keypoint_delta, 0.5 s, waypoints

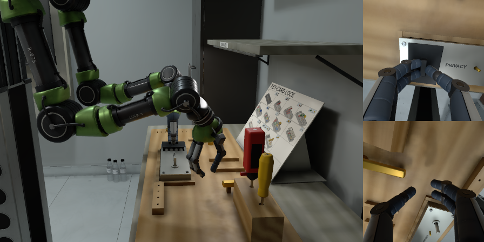R 71 371 813, 0 100 0, -88 0 -47, 28, tips 0 -23 145, 12 22 147, -12 22 146. L -33 382 1099, -1 100 6, 5 6 -100, 6, tips 0 11 144, 12 -12 146, -12 -12 146. Base. Camera 465, 0 27 96, 100 0 0

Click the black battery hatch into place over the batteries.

R500500500504500502496500498t500500500i500501500m500500500 L500501502500500506500500494t500482491i500515493m500515493 B500500500
